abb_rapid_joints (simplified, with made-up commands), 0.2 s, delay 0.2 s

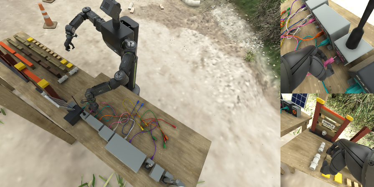R joints 106 106 -114 130 79 -46 27, 387 -350 171, -2 26 -97, 100 8 0, 15, tips 14 20 91, 14 59 92, 6 37 62, -8 34 56, -18 33 50. L joints 82 36 -108 70 69 -68 151, 627 282 35, 35 -30 -89, 15 -92 37, 3, tips 18 -28 90, 16 -49 91, 5 -38 53, -8 -36 47, -18 -35 43. Torso joints 751. Base. Camera 754 871 1182, -43 -31 -85, -69 72 9
T_ROB_R: MoveAbsJ [105.9,105.9,-114.1,130.0,79.3,-46.5,26.6], v10, fine, tool0;
T_ROB_R: g_MoveTo 15.3;
T_ROB_R: Set_thumb [13.6,20.1,90.7];
T_ROB_R: Set_index [14.2,59.0,91.6];
T_ROB_R: Set_middle [5.5,36.9,62.4];
T_ROB_R: Set_ring [-8.3,34.2,55.6];
T_ROB_R: Set_little [-17.5,33.1,50.1];
T_ROB_L: MoveAbsJ [81.7,36.2,-108.4,69.6,68.7,-68.5,150.8], v10, fine, tool0;
T_ROB_L: g_MoveTo 3.1;
T_ROB_L: Set_thumb [17.9,-27.8,89.7];
T_ROB_L: Set_index [15.6,-49.2,90.8];
T_ROB_L: Set_middle [5.2,-37.7,52.8];
T_ROB_L: Set_ring [-8.4,-36.3,46.8];
T_ROB_L: Set_little [-18.1,-34.7,43.0];
Set_torso [751.0];
Set_base [0.0,0.0,0.0];

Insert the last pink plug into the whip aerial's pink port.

T_ROB_R: MoveAbsJ [105.9,105.8,-114.1,129.9,79.2,-46.4,26.7], v10, fine, tool0;
T_ROB_R: g_MoveTo 15.1;
T_ROB_R: Set_thumb [13.7,20.1,90.7];
T_ROB_R: Set_index [14.2,58.8,91.0];
T_ROB_R: Set_middle [5.6,36.9,62.3];
T_ROB_R: Set_ring [-8.4,34.1,54.8];
T_ROB_R: Set_little [-17.3,33.1,50.1];
T_ROB_L: MoveAbsJ [81.1,34.6,-107.6,65.4,69.8,-67.4,147.3], v100, fine, tool0;
T_ROB_L: g_MoveTo 0.0;
T_ROB_L: Set_thumb [18.9,-48.8,75.7];
T_ROB_L: Set_index [19.9,-29.2,76.3];
T_ROB_L: Set_middle [5.2,-37.7,52.7];
T_ROB_L: Set_ring [-8.5,-36.0,46.8];
T_ROB_L: Set_little [-17.6,-34.0,43.7];
Set_base [0.1,0.0,0.0];
